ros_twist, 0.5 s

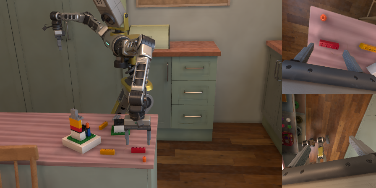R 389 -309 304, 0 0 -100, 0 -100 0, 110. L 150 710 52, 0 -1 -100, 92 -38 0, 83. Base. Camera 484 1821 725, -28 -89 -36, -95 31 -3

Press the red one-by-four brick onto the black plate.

right_twist: {linear: {x: 0.000, y: 0.000, z: 0.000}, angular: {x: 0.00, y: 0.00, z: 0.00}}
right_gripper: {position: 0.110}
left_twist: {linear: {x: 0.000, y: 0.001, z: -0.029}, angular: {x: 0.00, y: 0.01, z: 0.01}}
left_gripper: {position: 0.083}
cmd_vel: {linear: {x: 0.000, y: 0.000}, angular: {z: 0.000}}
